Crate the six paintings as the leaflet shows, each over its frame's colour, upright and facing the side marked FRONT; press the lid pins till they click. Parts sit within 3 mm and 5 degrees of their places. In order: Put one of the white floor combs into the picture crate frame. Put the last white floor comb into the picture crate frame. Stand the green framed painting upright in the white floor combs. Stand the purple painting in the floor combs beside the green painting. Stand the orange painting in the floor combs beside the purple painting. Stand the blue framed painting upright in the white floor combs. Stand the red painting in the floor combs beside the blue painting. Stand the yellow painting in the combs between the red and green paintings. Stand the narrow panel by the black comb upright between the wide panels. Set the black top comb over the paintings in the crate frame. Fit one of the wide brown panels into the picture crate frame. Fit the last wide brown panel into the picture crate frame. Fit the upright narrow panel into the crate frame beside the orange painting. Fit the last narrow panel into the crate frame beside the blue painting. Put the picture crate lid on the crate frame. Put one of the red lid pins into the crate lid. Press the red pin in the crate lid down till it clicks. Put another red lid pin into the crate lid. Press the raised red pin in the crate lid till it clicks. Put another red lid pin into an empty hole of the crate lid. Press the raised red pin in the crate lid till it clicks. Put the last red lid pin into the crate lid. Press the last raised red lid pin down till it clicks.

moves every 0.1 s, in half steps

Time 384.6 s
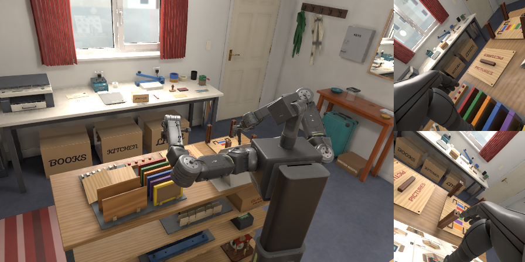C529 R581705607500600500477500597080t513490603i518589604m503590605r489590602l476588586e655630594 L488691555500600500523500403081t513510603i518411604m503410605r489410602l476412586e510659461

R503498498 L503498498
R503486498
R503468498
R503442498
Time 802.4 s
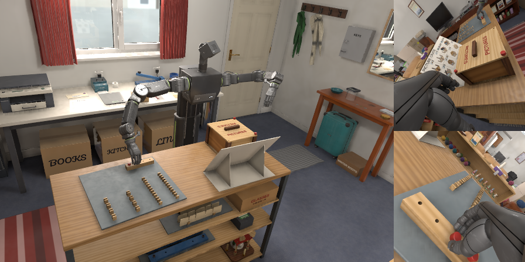C529 R436757607500600500564500423019t513525605i518557606m504556606r490556602l477558592e426681689 L649695729500600500548500588081t513510603i518411604m503410605r489410602l476412586e648675817

Rt500505500i500492500m500494500r500495500l500495500
R499502503t500506500i500493500m500494500r500495500l500495500
Rt500500499i500492499m500494499r500495500l500495500
Rt500504499i500496499m500498499r500493500l500493500
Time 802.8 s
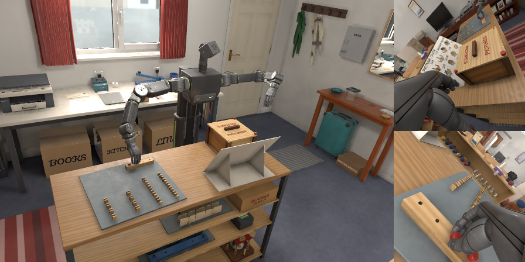C529 R436757607500600500564500423012t513525605i518549606m504551606r490550602l477552592e426682689 L649695729500600500548500588081t513510603i518411604m503410605r489410602l476412586e648675817

Rt501511496i499495498m500498498r500493500l500493500
Rt502518494i499494497m500497498
Rt502519494i499492497m500496498
Rt501512497i500493498m500496499
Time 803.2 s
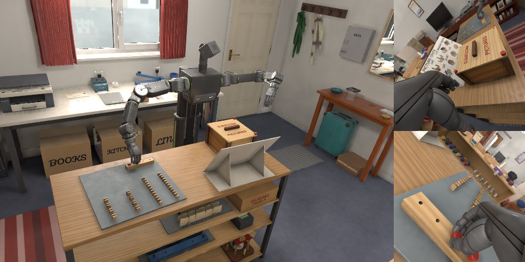C529 R436757607500600500564500423010t513529604i518550606m503552605r490544602l477546592e426682689 L649695729500600500548500588081t513510603i518411604m503410605r489410602l476412586e648675817

R500502500t500510497
Rm500495498
hold
hold
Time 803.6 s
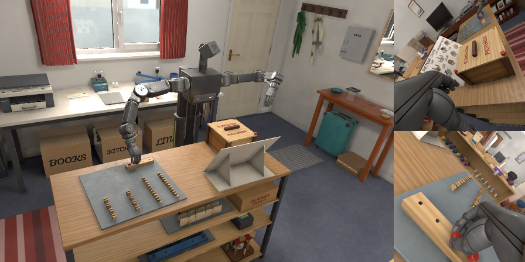C529 R436757607500600500564500423010t513528605i518549606m503552605r490544602l477546592e426682689 L649695729500600500548500588081t513510603i518411604m503410605r489410602l476412586e648675817

hold
R498486501
R501466502
R507436503
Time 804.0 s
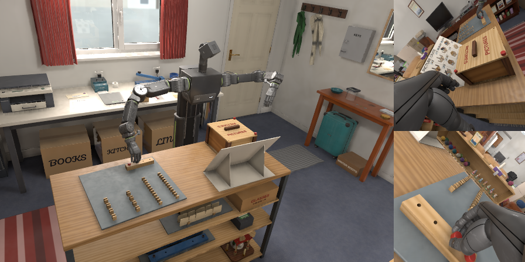C529 R436754607500600500564500423010t512528605i518549606m503552605r490544602l477546592e425682690 L649695729500600500548500588081t513510603i518411604m503410605r489410602l476412586e648675817

R513412506
R531392511499498498500
R549384516t501513496i499493497e475502538 Le499498496
R571386521t502514495i499492497m501495498
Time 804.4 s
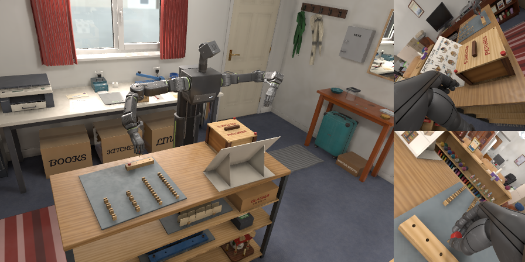C529 R442737608501600500565499424010t512528605i518549606m503552605r490544602l477546592e421683697 L649695729500600500548500588081t513510603i518411604m503410605r489410602l476412586e648675817

R590396525t502516495m501494498
R608408530
R619420532500498500500
R627432537t502515495i499491497
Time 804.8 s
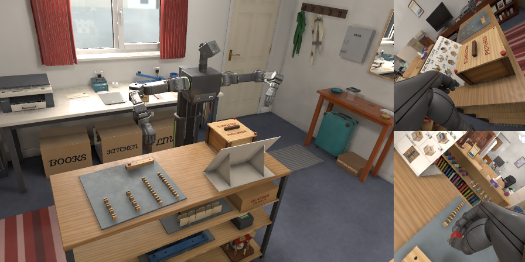C529 R459723612500600499565500424009t513529605i518549606m503552606r490544602l477546592e419682699 L649695729500600500548500588081t513510603i518411604m503410605r489410602l476412586e648675817

R632442538499496498500
R638452539
R639458538
R641466540499498498500
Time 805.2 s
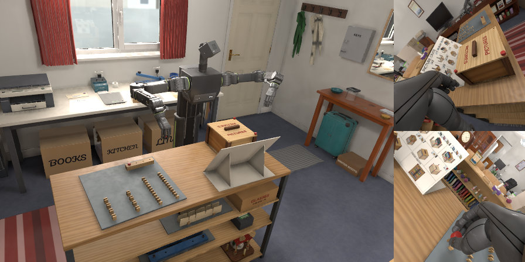C529 R480715618500600499566499425009t513529605i519549606m503552606r490544602l477546592e421680696 L649695729500600500548500588081t513510603i518411604m503410605r489410602l476412586e648675817

R641470540499496498500
R643476540
R643482540
R644488542501498497500
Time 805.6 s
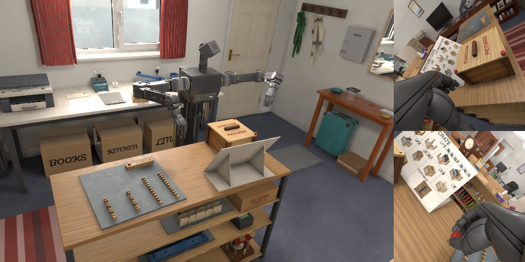C529 R503711623500600499567499426009t513529605i519549606m503552606r490544602l477546592e427675688 L649695729500600500548500588081t513510603i518411604m503410605r489410602l476412586e648675817

R644492542501496497500
R646494541
R646496541499496498500
R646498541e600464437
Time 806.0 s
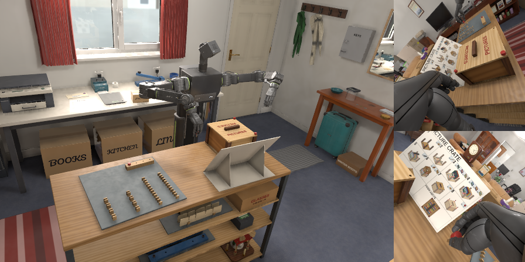C529 R527710629501600499568499427009t513529605i519549606m503552606r490544602l477546592e439671677 L649695729500600500548500588081t513510603i518411604m503410605r489410602l476412586e648675817

R644500542t501513496e606464443
R644500542499498498500t501514495m500493497e612464448
R644502542499498498500e618468454
R643500540499496498500e627472460
